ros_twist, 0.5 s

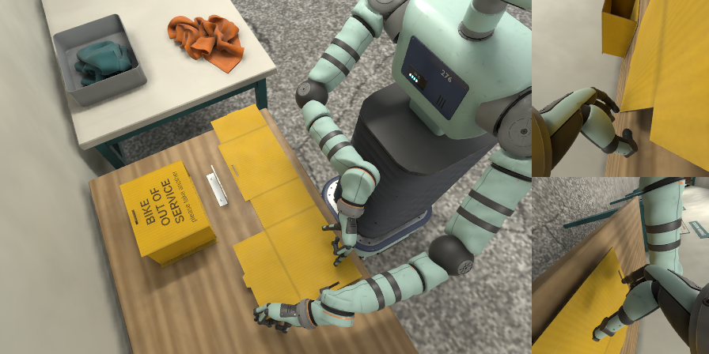R 472 189 61, 53 -12 -84, 25 97 2, 60, tips 13 -10 103, 13 87 104, 5 37 63. L 710 280 19, 57 17 -81, -65 69 -31, 22, tips 14 -16 91, 13 -63 91, 5 -37 63. Base. Camera 695 335 924, -17 -42 -89, -89 46 -5

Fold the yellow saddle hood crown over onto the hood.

right_twist: {linear: {x: -0.001, y: -0.005, z: -0.041}, angular: {x: 0.00, y: 0.00, z: 0.00}}
right_gripper: {position: 0.060}
right_thumb: {thumb_x: 0.000, thumb_y: 0.000, thumb_z: 0.000}
right_index: {index_x: 0.000, index_y: 0.000, index_z: 0.000}
right_middle: {middle_x: 0.000, middle_y: 0.000, middle_z: 0.000}
left_twist: {linear: {x: 0.011, y: -0.056, z: -0.023}, angular: {x: 0.00, y: 0.00, z: 0.00}}
left_gripper: {position: 0.022}
left_thumb: {thumb_x: 0.000, thumb_y: 0.000, thumb_z: 0.000}
left_index: {index_x: 0.000, index_y: 0.000, index_z: 0.000}
left_middle: {middle_x: 0.000, middle_y: 0.000, middle_z: 0.000}
cmd_vel: {linear: {x: 0.000, y: 0.000}, angular: {z: 0.000}}
